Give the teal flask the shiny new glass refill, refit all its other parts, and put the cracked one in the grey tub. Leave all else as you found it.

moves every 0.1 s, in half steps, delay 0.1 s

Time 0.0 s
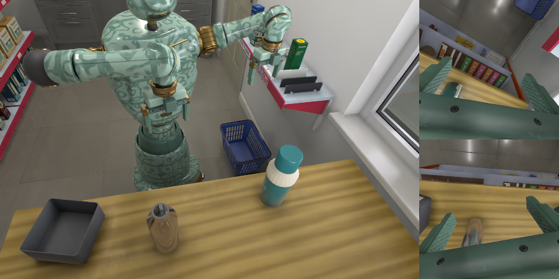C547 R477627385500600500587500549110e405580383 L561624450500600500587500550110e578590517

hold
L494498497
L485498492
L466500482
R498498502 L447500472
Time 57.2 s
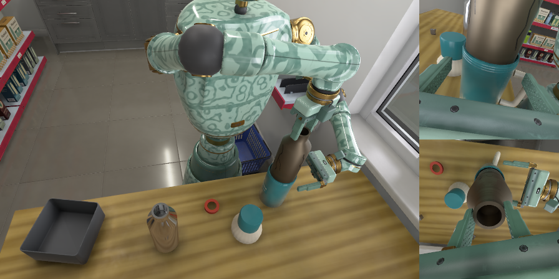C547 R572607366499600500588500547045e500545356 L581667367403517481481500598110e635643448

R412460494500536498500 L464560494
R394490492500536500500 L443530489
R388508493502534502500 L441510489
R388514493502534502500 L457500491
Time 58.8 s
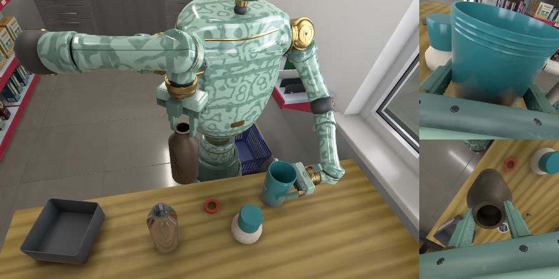C547 R488608360500600500589500454045e417562368 L568678364403517481481500598093e627647444

R392512477500534500500
R394512473500534502500
R395512469502534502500
R395512466500534500500e471558559
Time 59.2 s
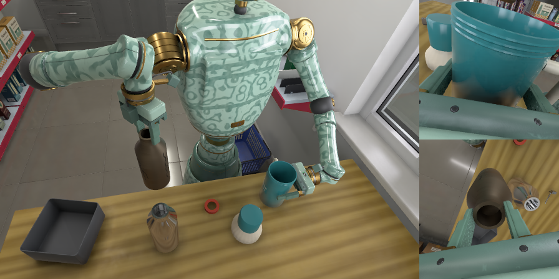C547 R463611354500600500573500431045e402586384 L568678364403518481481500598093e627647444

R396512462500534500500e475532561 Le494506503
R394512457500534502500e477510558
R397510454500534502500e485498545
R399510452500536502500e488488537 Le496498498
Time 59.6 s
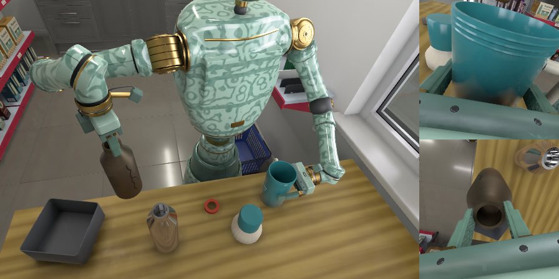C547 R442613347501600500553500415045e398590396 L568678364403518481481500598093e626648444

R399510452500536502500e491480527 Le498502500
R397510452500536502500e494478519 Le500506502
R397508452498534502500e499474510
R399508452498534502500e500476502
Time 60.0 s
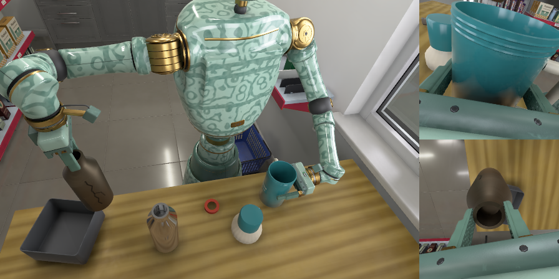C547 R421615337501600501530500405045e397586400 L568678364403518481481500598093e626648445

R404508457500528502500e503478492
R418508462e506480485
R439506471500504504500e504492482
R460504481e504500484
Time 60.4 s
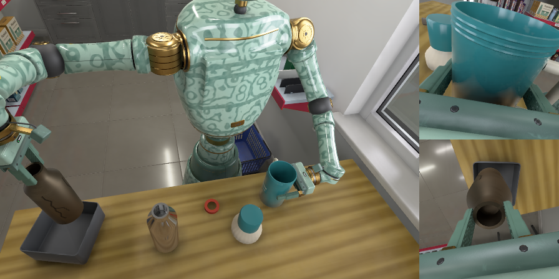C547 R403617329501600501515500401045e398583397 L568678364403518481481500598093e626649445

R477500489e503498492
hold
R498498500
hold
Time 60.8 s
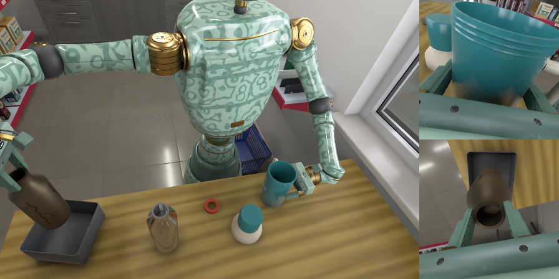C547 R399618327500600500515500401045e398582396 L568678364403518482481500598093e626648445

hold
hold
R500498500
L502500502
hold
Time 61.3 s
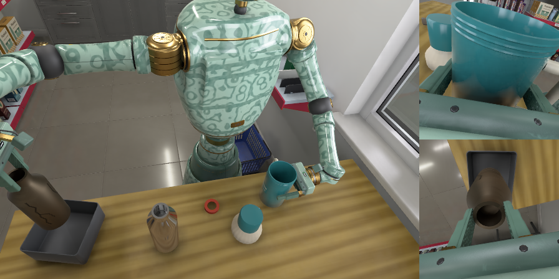C547 R399618327500600500515500401045e398582396 L568678365403518481481500598093e626648445

hold
L500500500
hold
R500500500
R502508500
R502518500
R502536502
